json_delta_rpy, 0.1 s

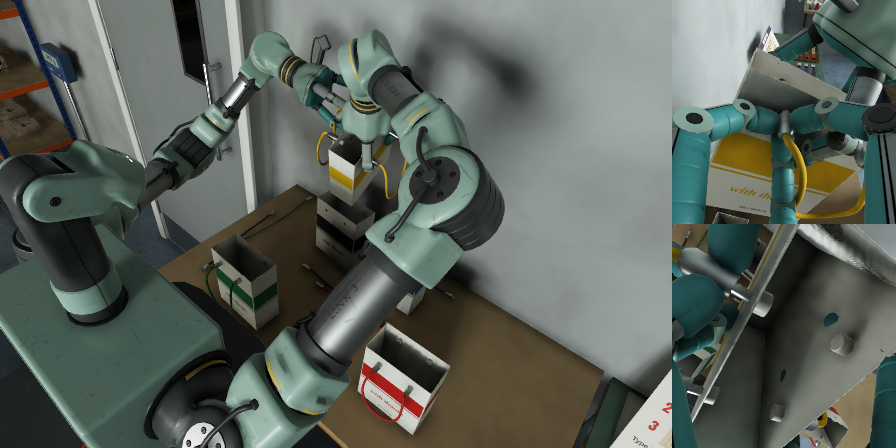R 569 -8 1341, 42 20 -88, 13 -98 -16, 68, tips 0 -46 146, 33 25 146, -30 24 145. L 584 33 1391, 7 -97 -21, -81 -18 55, 6, tips 0 14 132, 9 -7 133, -7 -5 132. Base. Camera -44 -408 1801, 59 44 -68, 64 -76 6

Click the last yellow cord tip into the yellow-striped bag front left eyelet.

{"right": {"grip": 0.37}, "left": {"position": {"x": -0.3, "y": -1.0, "z": -0.1}, "grip": 0.06}}
